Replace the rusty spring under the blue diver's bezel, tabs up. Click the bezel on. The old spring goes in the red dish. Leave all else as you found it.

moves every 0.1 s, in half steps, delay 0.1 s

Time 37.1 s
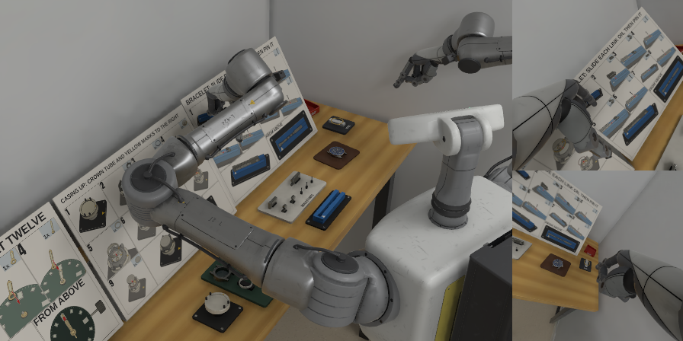C536 R604724644495600503433495574000t527585603i531614634m506543574r489541563e691658568 L485724605500600504553503416056t511498634i516400636m506453581r489456572e451702511

R474550492509478511500i500504497 L576540537518530498500t502491493i500510492
R476552496509478511500i501504497 L580544539518530498500t502491491i500509490
R476552496508478513500i501504497 L580544542518530498500t502491492i500509493
R477552494508478513500i501504497m500500497 L580544542518532498500t501496496i500504496e521552526
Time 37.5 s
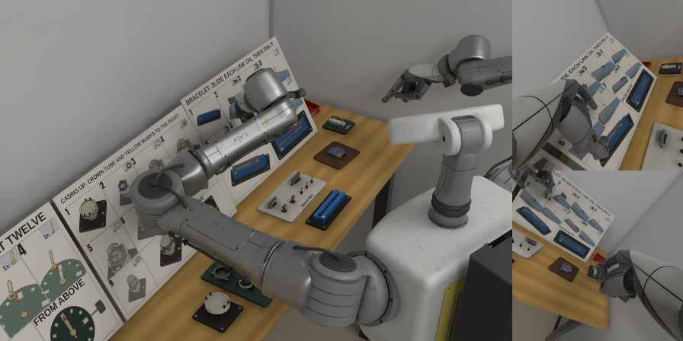C536 R598736643486599508423484562000t527585603i530614634m506543572r489541563e693665573 L502732614503599516535514407036t513485627i516414627m506453581r489456572e454712516

R477550494508478513500i501504497 L579542541519532496500t500498498i500504499e522554524
R474550495510478514500i500504497 L578542538521530497500e527558528
R474550495510478514500i500504497 L579544541521530497500t500499499i500502500e530558527
R476552496508480513500i500504497 L579546541519532496500t500498500e533558527
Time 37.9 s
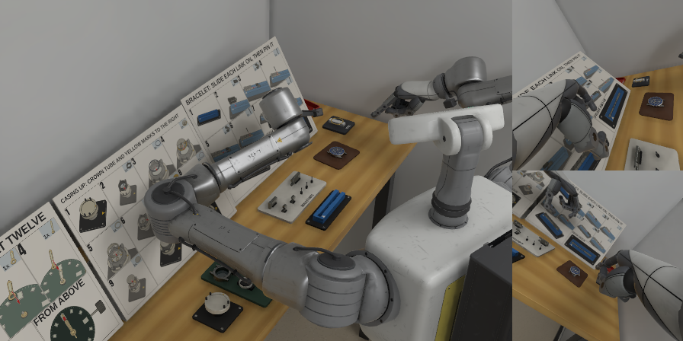C536 R592747643476596511416474547000t527585603i531614634m505544571r489541563e696676581 L519742624509596527513526404029t514481622i517420624m506453580r489456572e459723522

R474548495507480512500i501504497 L579542541519532496500t500500501i500501500
R473542494506484509500i501504497 L577542540519530496500t500495500i501506498m500500498r500500498
R472534496506488506500i501504497 L574542540518528498500t500499500i500500499m501500500r501500500
R472528496i500504497 L568540536518526498500i500501500
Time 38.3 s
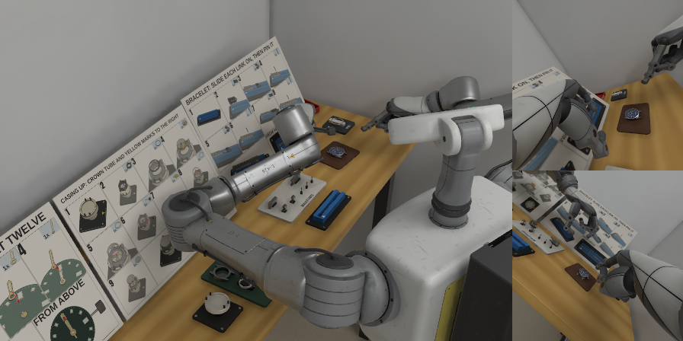C536 R586757643467594512413465533000t527585603i531614634m505544571r489541563e697690588 L537751634518591536492538408026t515479623i517423623m506453580r489456571e466734528

R472522496i500504497 L559534530516522498500t500499500i499497501m500500501r500500501
R473518494i501504497 L547530524508512498500
R477512494502500501500i501504497 L537526520
Ri501504497 L529520514
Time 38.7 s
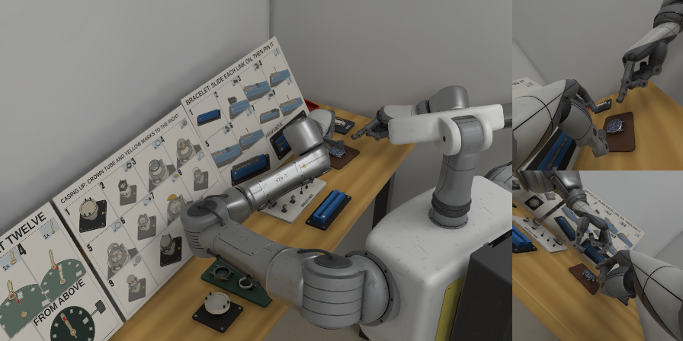C536 R580763643465593512412463530000t527585603i530614634m505544571r489541563e697703593 L550759642524588541478546414024t515478623i517422623m507453580r489456572e475742533

Ri500504497 L521514509
Ri500504497 L511506502
Ri500504497
Ri501504497
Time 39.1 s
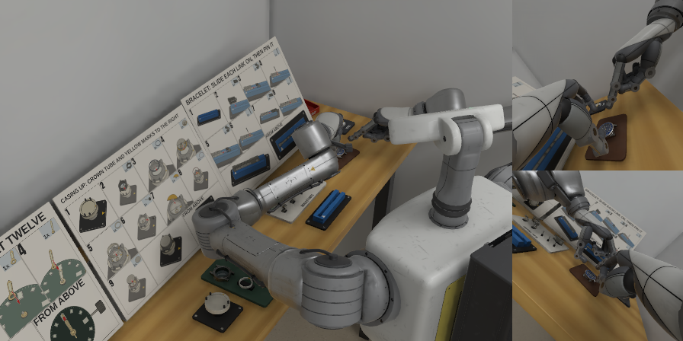C536 R579764643465593512412463530000t527585603i530614634m505544571r489541563e697706594 L555763644525588541478546414024t515477623i517421623m507453580r489456572e480746535

Ri501504497
Ri501504497
Ri501504497
Ri500504497
Ri500504497
R500496493i500504497 L499496494
Ri501504497
Ri501504497
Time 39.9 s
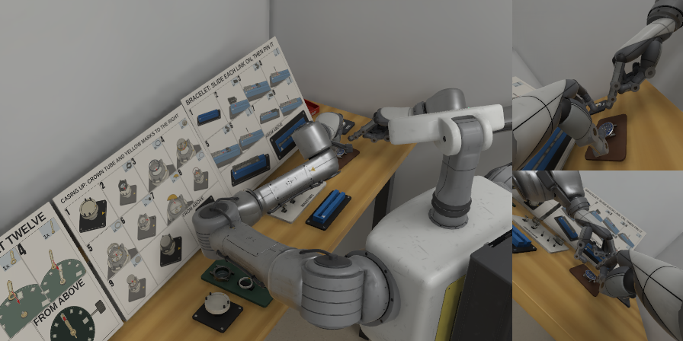C536 R579764643465593512412463530000t527585603i530614634m505544571r489541563e697706594 L555763644525588541479547414024t515477623i517421623m507453580r489456572e480746535

Ri501504497
Ri501504497
Ri500504497
R494504498i500504497 L501500498
R487514501i500504497 L500504500
R478526504i501504497 L499508502
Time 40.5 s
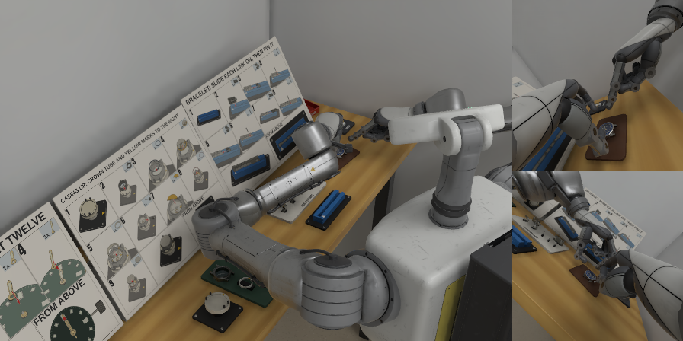C536 R578764643465593512412463530000t527585603i530614634m505544571r489541563e696707594 L555762644525588541479547414024t515477623i517421623m507453580r489456572e480746535

R470532509i501504497 L500510500
R467534509i501504497 L500510500
R471532507i501504497 L500508500
R483526503i500504497 L500508500
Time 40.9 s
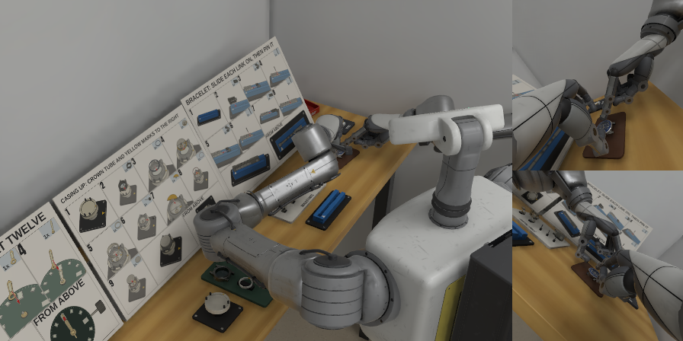C536 R574770645465593512412463530000t527585603i531614634m505544571r489541563e693719599 L555765645525588541479546414024t515477623i517421623m507453580r489456572e481747535

R496524499i500504497 L500508500
R501522496i500504497 L500508500
R503524495i501503497 L500508500e503500502
R505528496i501502497 L500510500
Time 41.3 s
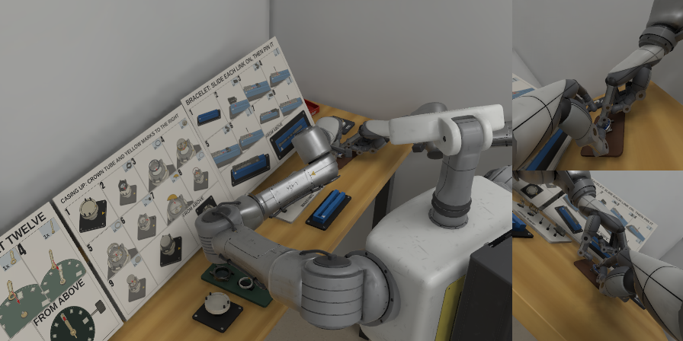C536 R571776646464592513413462530000t527585603i530617633m505544570r489541563e691725600 L555767646525588541479547414024t515477623i517421623m507453580r489456572e481749535

R504528498i500493501 L499508502
R502522497i501495501 L499506502
Ri501494502 L498504499
R499516497i501492503
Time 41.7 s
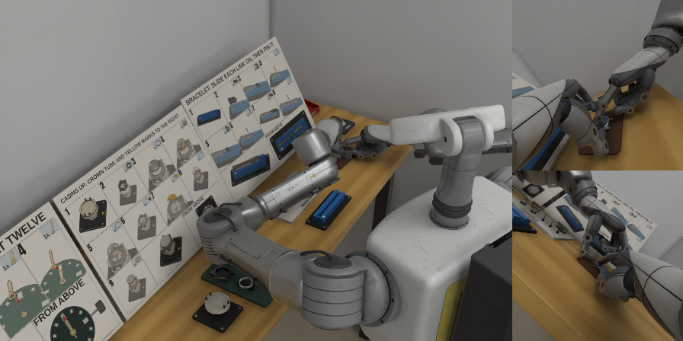C536 R571779645462592513413460530000t527585602i531628626m505544570r489541563e692729599 L555769646525588541479547414024t515477623i517421623m507453580r489456572e482749535

Ri501489505
Ri500487506
Ri500485506
Ri500484507
Ri500483507
Ri500482508 L500498500
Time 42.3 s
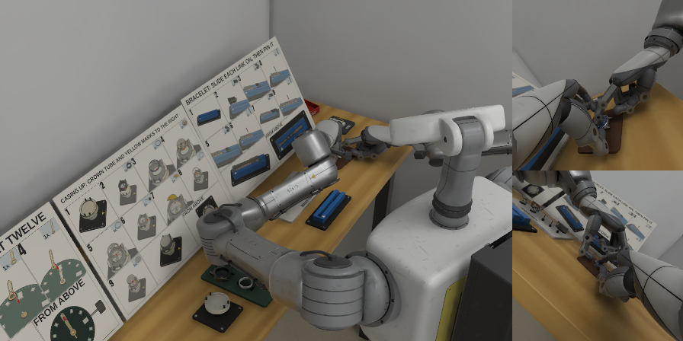C536 R571779645461591513414459530000t527585602i532628625m505544570r489541563e692729599 L555769646525588541479547414024t515477623i517421623m507453580r489456572e482750535

Ri500481508
hold
Ri499481508
Ri499480508
Ri499479508
Ri499478508 L499500502
Ri499477508 L498502503
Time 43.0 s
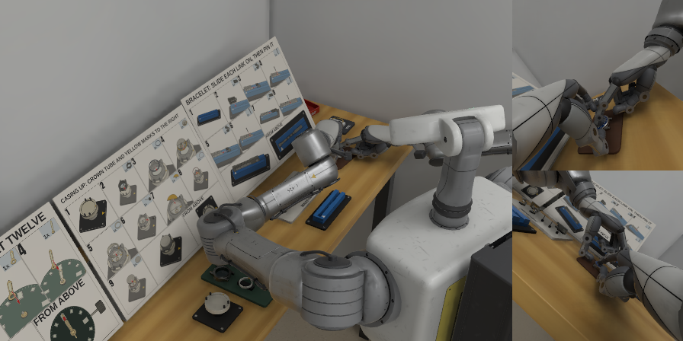C536 R571779645461591513414459530000t527585602i532627627m505544570r489541563e692730599 L555769646525588541479547414024t515477623i517421623m507453580r489456572e482749535

Ri499475508 L499504504
Ri498474508 L501504506
Ri498473509 L501502506
Ri498472509 L500500507
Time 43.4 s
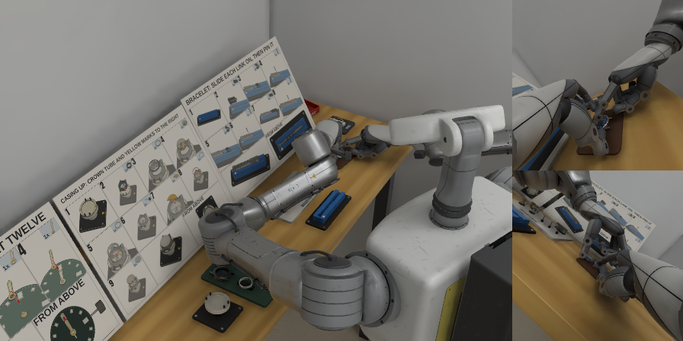C536 R571779645461591513414458530000t527585602i532626628m505544570r489541563e692730599 L555770647525588541479547414024t515477623i517421623m507453580r489456572e483750536

Ri498470509 L502500508
Ri497468508 L503500507
Ri497467508 L503498507
Ri497466508 L501494506t500498499
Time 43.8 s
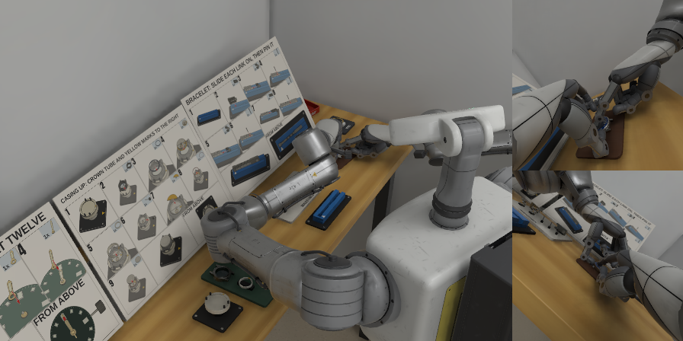C536 R571778645460591513414458530000t527585602i531624629m505544570r489541563e692730599 L555770649525588541479547414026t515479623i517421623m507453580r489456572e484749536

Ri498467508 L501490503
L499488502t501495499
Ri498467507 L500486500t501494499
L500484500t501493499
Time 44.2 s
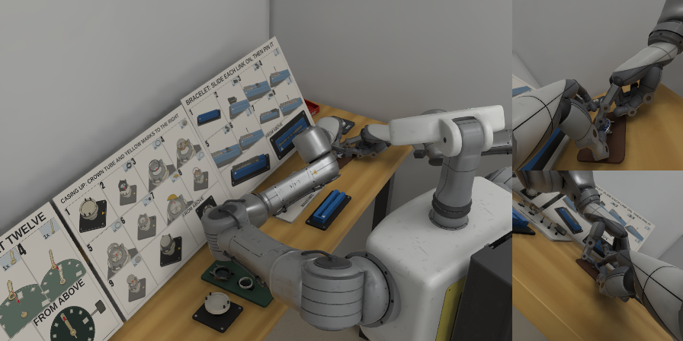C536 R571778646460591513414458530000t527585602i531623630m505544570r489541563e692730599 L555769650525588541479546414029t514482623i517421623m507453580r489456572e485748537

Ri498466507 L501486498t501493499
Ri497465507 L499488497t501492499
R503520495i497465507 L497494493t502491498
R499510497 L495500489
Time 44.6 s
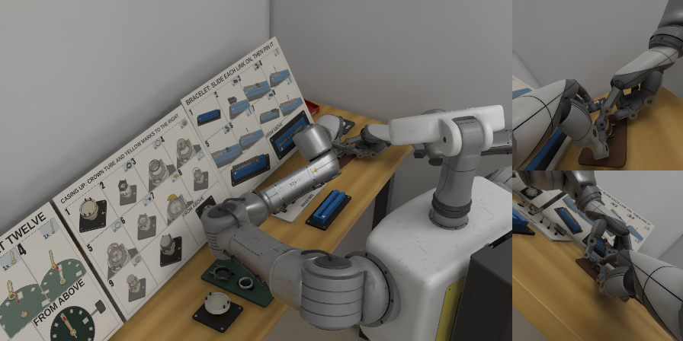C536 R571778646460591513414458530000t527585602i532623629m505544570r489541563e693730599 L556768650525588541479547414028t514481623i517421623m507453580r489456572e484748537

R496500499i497465507 L494506487499500502500t501496498i500496500
R492492502i497465506 L496504488491500506500t500499498
R493486500 L497500493482500509500t500501499
R501478498i496473503 L502500501474498514500t499505501
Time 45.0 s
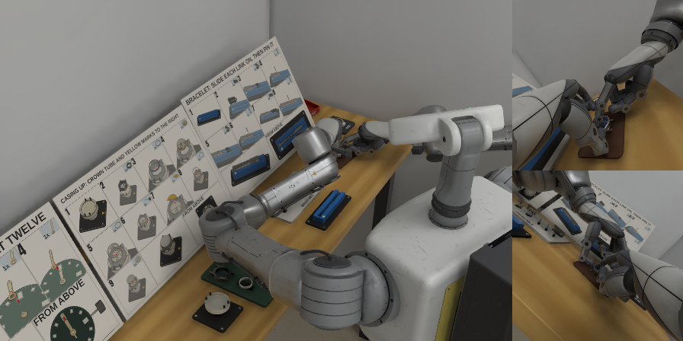C536 R569776646461591513414459530000t527585602i532611633m505544570r489541563e691728600 L555769648524589540478545413024t515476622i517418624m507453580r489456572e483747537

R511472495499502494500i496479501 L503502507471498519500t499505501e525410541
R528474487499504497500i497489500 L506500506467498521500
R544474477501508498500i499503500 L504498505467496521500
R558478467502512501500i501518498 L502498504468496519500
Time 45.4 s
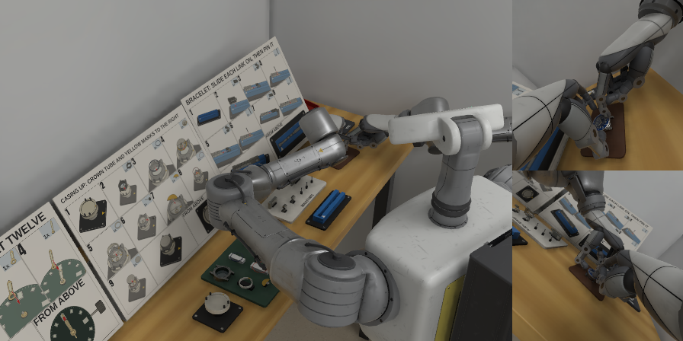C536 R570771646463592513413461531000t527583604i529590636m505543570r489541563e693721599 L555770649514596523475526407029t515480622i517417624m507453580r489456572e487730544

R559484465502512504500i502520497 L502498504473498515500
R548490472501508503500i502515497 L502496501486500510500
R531492482500506500500i501512497
R514494490500502500500i501508498
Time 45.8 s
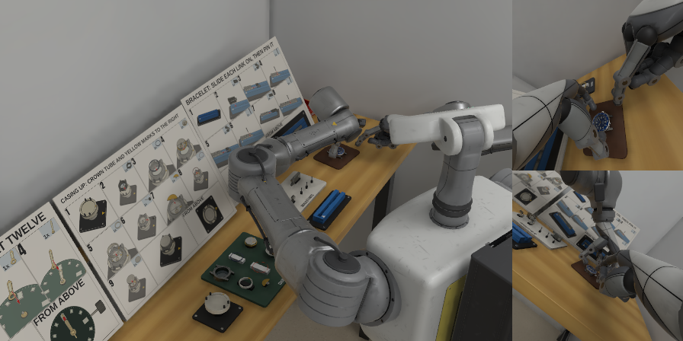C536 R583767640463591517417459538000t527585602i530610633m505544570r489541563e702716589 L555770649501600502475502403030t514481622i517417624m507453580r489456572e497720550

R504498493
hold
R502498497
hold
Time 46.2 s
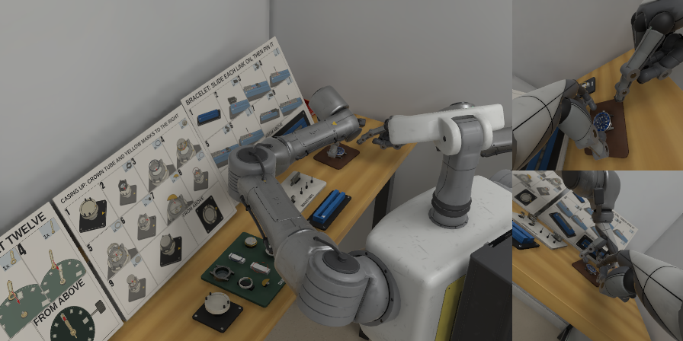C536 R585767639463591517417459539000t527585602i531618631m505544570r489541563e704715587 L555771649501600502475502403030t514481622i517417624m507453580r489456572e497720550

hold
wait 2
L499498494
hold
hold
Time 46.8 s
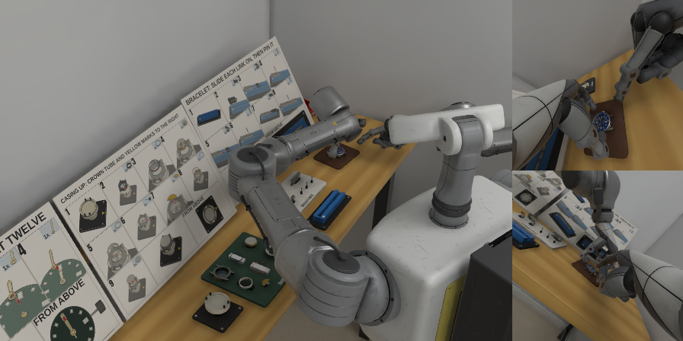C536 R585767639463591517417459539000t527585602i531618631m505544570r489541563e704715587 L555771649501600502475502403030t514481622i517417624m507453580r489456572e497720550

hold
L501504498
L504512498
L502514497
L499512497
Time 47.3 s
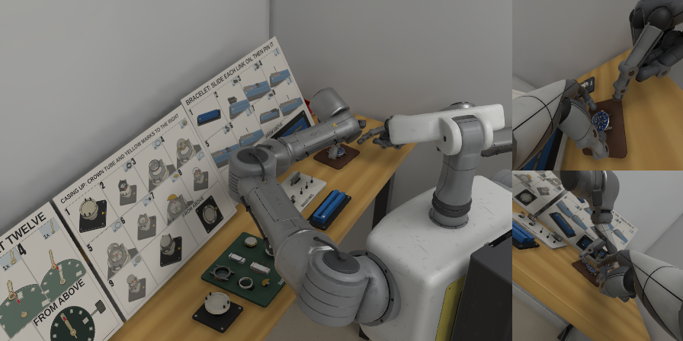C536 R585767639463591517417459539000t527585602i531618631m505544570r489541563e704715587 L555772649501600502475502403030t514481622i517417624m507453580r489456572e497721550

L499506497500500500500
hold
L499498497
Lt501498500i500502500
Lt501495500i500505500
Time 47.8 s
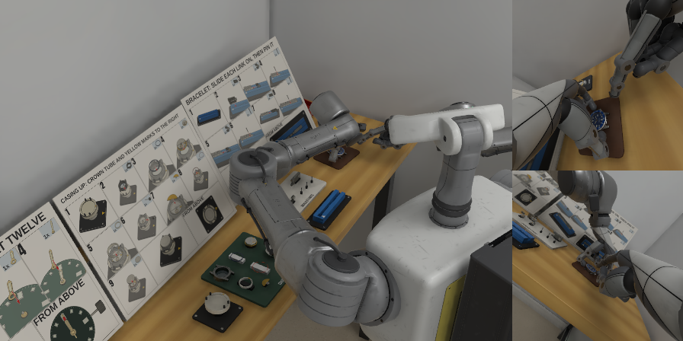C536 R585767639463591517417459539000t527585602i531618631m505544570r489541563e704715587 L555774649501600502475502403030t514481622i517417624m507453580r489456572e498722550

Li500505500
Li500505500
Lt500501500i500501500
Lt500498499i500503499m500500499r500500499
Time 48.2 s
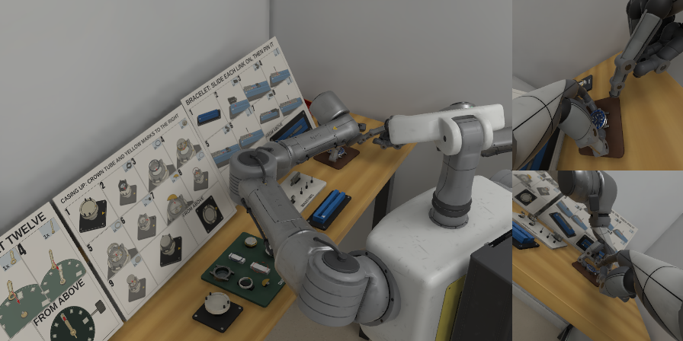C536 R585767639463591517417459539000t527585602i531618631m505544570r489541563e704715587 L555774649501600502475502403024t515477622i517422624m507453580r489456572e498722550

Lt500494499i501506498m500500496r500500497
Lt500492499i501507498r500500497
Lt500493499m500500497r500500497
Lt500492498i501508498m500500497r500500497
Lt500492498m500500497r500500497
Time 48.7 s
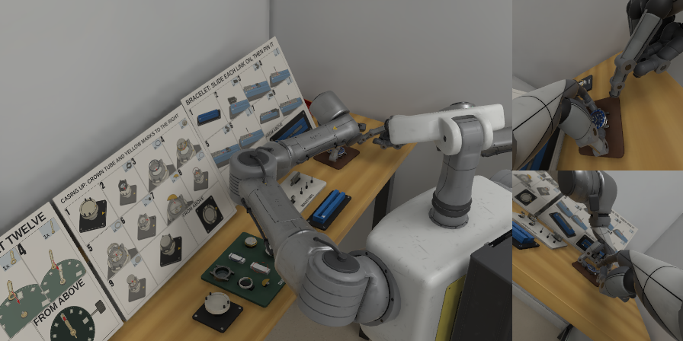C536 R585767639463591517417459539000t527585602i531618631m505544570r489541563e704715587 L555774649501600502475502403022t515476622i517424623m507453576r489456568e498722550

Lt500492499m500500497r500500497
Lt500492499m500500497r500499497
hold
Rt498494508i497500500 Lt500492498m500500497r500499497
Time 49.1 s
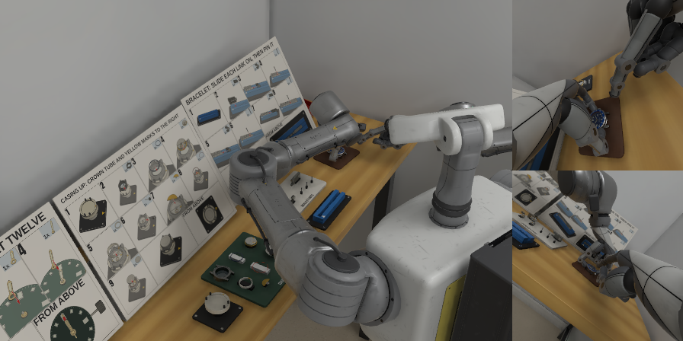C536 R585767639463591517417459539000t527585602i531618631m505544570r489541563e704715587 L555774649501600502475502403022t515476622i517424623m507453572r489456564e498722550

Rt493471525i493498502m501500502r500500502
Rt487442533i490495503m501502505r500501504 Lt500492499m500499497r500499498
Rt485419521i491494502m501504508r500501505
Rt489436505i493495501m501503507r500502505
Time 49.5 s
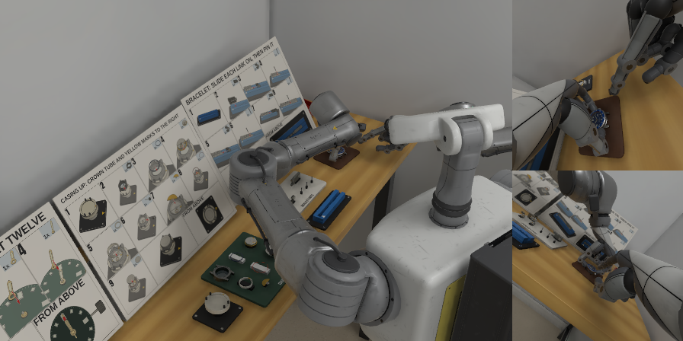C536 R585767639463591517417459539000t523568621i526618632m506543571r489541564e704715587 L555774649501600502475502403022t515476622i517424623m507452569r489455561e498722550

Rt494462496m500502505r500502504
Ri498500500
Rm500500501
Rt500499500
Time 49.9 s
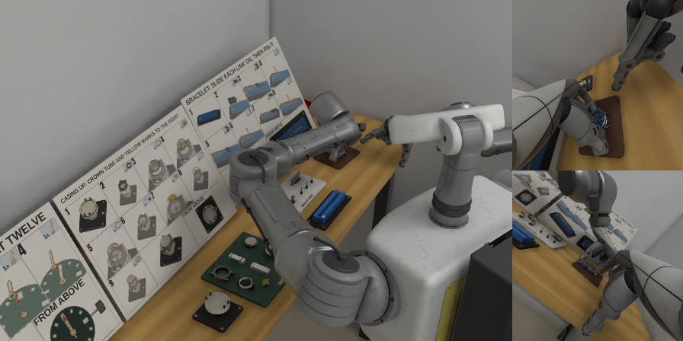C536 R585767639463591517417459539073t509491633i517612634m507547580r489543571e704715587 L555774649501600502475502403022t515476622i517424623m507452568r489454561e498722550

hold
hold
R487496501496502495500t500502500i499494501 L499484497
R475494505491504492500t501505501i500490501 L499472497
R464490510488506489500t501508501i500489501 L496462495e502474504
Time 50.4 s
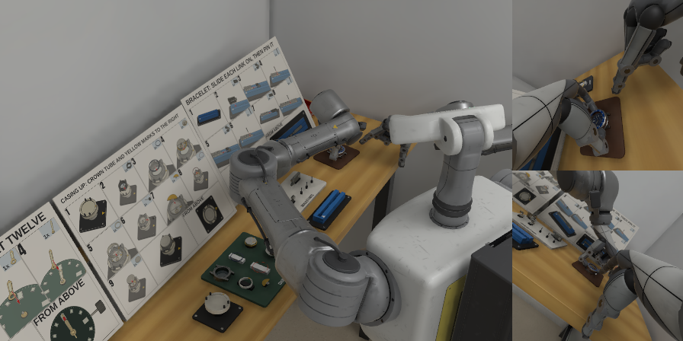C536 R583767640465593515417462540071t509490633i516608635m507547580r489543571e703714588 L555772649501600502475502403022t515476622i517424623m507452568r489454561e498721550

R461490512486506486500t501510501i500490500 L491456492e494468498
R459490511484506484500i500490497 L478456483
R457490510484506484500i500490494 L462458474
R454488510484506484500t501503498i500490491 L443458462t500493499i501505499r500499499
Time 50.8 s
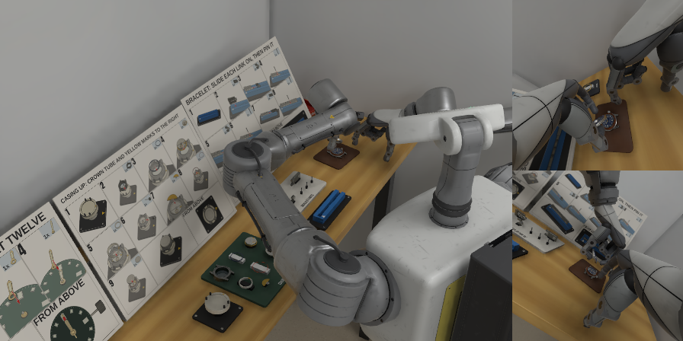C536 R577766642474596507416474547053t510502635i516595635m507547580r489543571e694713598 L553765648500600502475502403015t516472622i518429622m507452568r489454561e494715549

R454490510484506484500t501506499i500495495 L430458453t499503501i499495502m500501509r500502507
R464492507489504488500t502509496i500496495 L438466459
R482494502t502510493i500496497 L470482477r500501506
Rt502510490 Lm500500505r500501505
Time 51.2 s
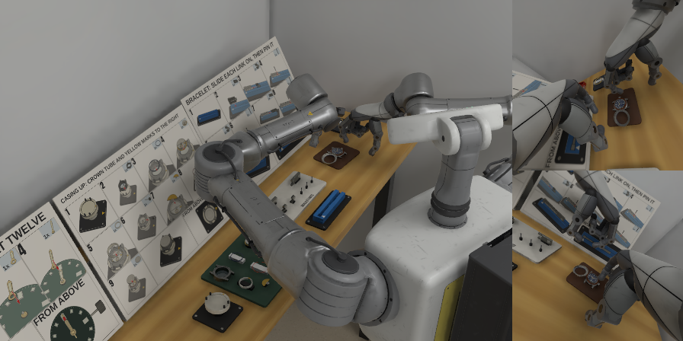C536 R567765644485599496415489552039t512510632i516584625m507547580r489543571e683719607 L539756640501600503475503403016t516471622i518427623m507453576r489456567e481712542

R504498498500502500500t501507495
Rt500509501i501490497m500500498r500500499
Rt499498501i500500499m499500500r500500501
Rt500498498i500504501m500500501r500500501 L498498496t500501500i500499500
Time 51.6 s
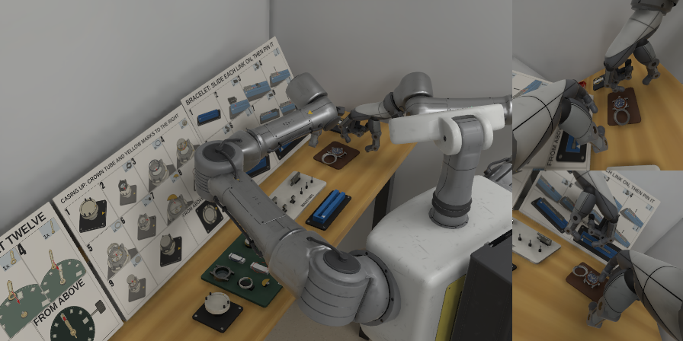C536 R568765644485599496416490553025t514521627i517576622m507547579r489543571e682719608 L540756639500600502475502403017t516472622i517426623m507453580r489457571e480711541

Rt500498496i499507502m500500501 L500496486504504505500t499504500i499496500
L501494469508510513500t499508500i499493500
L500492457514516519500t499508500i499493500
L500492447516518523500
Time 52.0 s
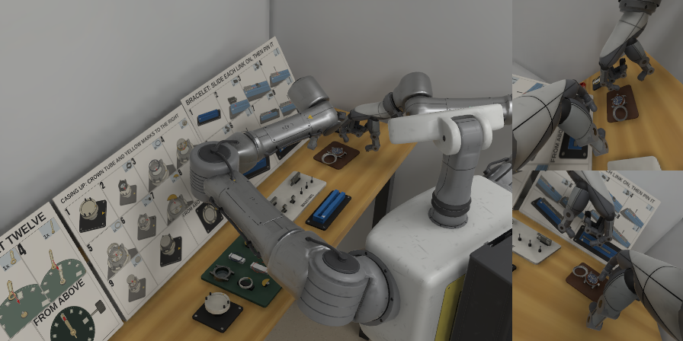C536 R567765645485599496416489553030t514518623i516583624m507547580r489543572e682719608 L539756637496600505472504404023t515476622i517422623m507453580r489457571e478711540

L498492441515520524500
L498492441514520526500
R495500497502502497500 L499492444515520527500
R487498494506506492500 L497494443515522527500
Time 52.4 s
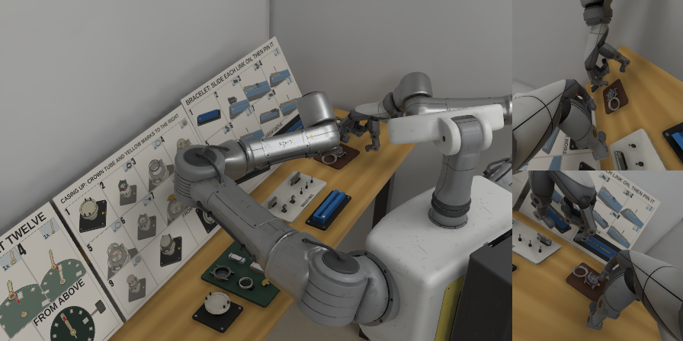C536 R567765644485599496416489553030t514519623i516583624m507547580r489543572e682719608 L539754626480596519457509410030t514482622i516417623m507453580r489457571e471709534

R479498491509508489500 L497494443515522524500
R478498490511508488500 L497494443515520524500
R478498490511506488500 L497494443515520527500e478486478
R479498491511506488500 L497494443515520527500e477486477
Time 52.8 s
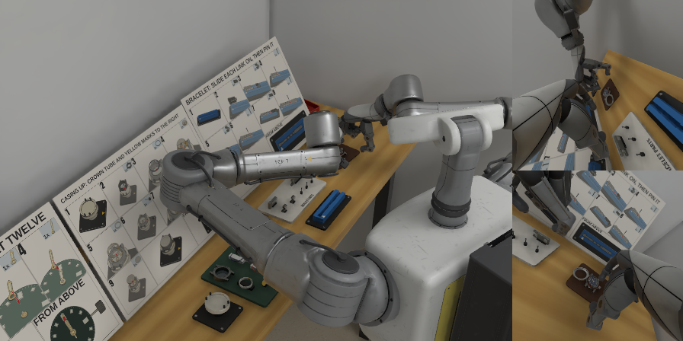C536 R564765644493600503418493557030t514519623i516583624m507547580r489543572e677723611 L538752614465586537440510420030t514482622i516417623m507453580r489457571e465708529

R479498491511508488500 L497494443515520527500e477490477
R479500491511508488500 L496496442515520524500
R478500493511508488500 L496496442515520524500
R478498493511508488500 L496494442515520527500
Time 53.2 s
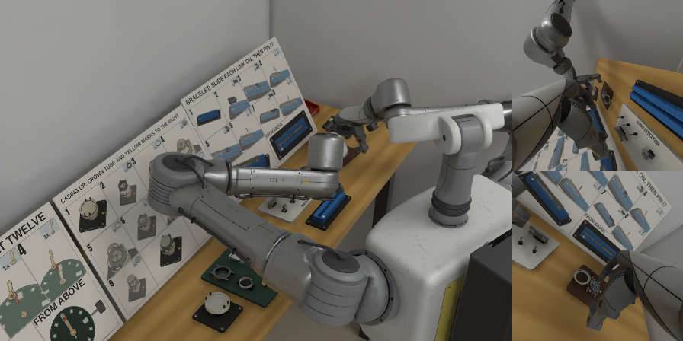C536 R560765643502599510421495561030t514519623i516583624m507547580r489543572e669726616 L536751602457573553427507432030t514482622i516417623m507453580r489457571e460706524

R479500491511508488500 L495496443515520527500
R481500489511508488500 L496496445515520527500
R478500490509506489500 L496496449513518523500
R477502492506504492500 L496496456513514521500
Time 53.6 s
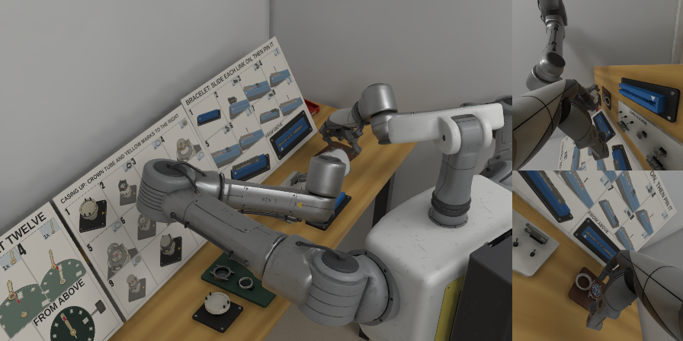C536 R556765642511598517425497566030t514519623i516583624m507547580r489543572e659729619 L536749591453556568417499444030t514482622i516417623m507453580r489457571e456706519

R478504493503504495500 L497498472508508513500e489496488
R478504493 L499498487
R478506493501500498500 L501498496
R480504494
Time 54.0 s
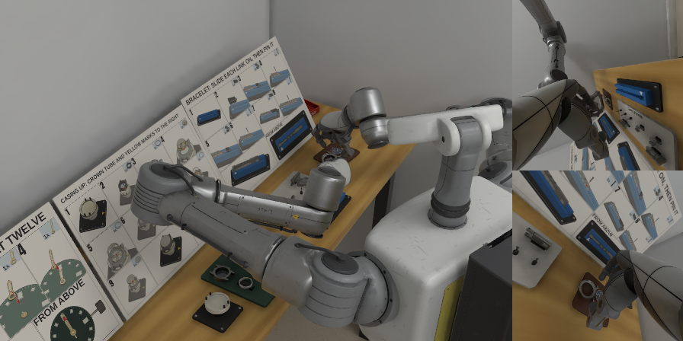C536 R552766641515597519426498567030t514519623i516583624m507547580r489543572e651731622 L535749587453549573414495448030t514482622i516417623m507453580r489457571e454706516

R486502496
R493500496
hold
hold
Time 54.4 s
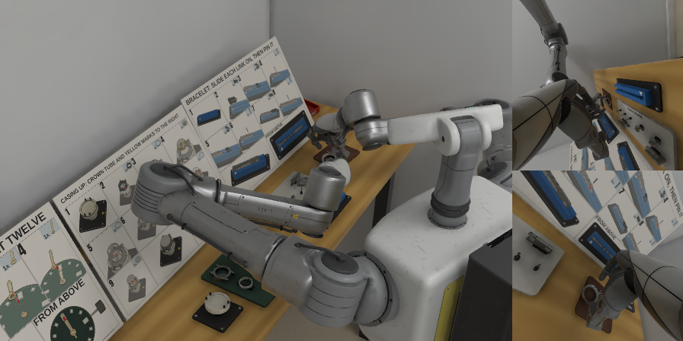C536 R549768640515597519426499567030t514519623i516583624m507547580r489543572e648733622 L535749587453550573415495448030t514482622i516417623m507453580r489457571e454706516

R499498497
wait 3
R498498499
hold
hold
R501502498
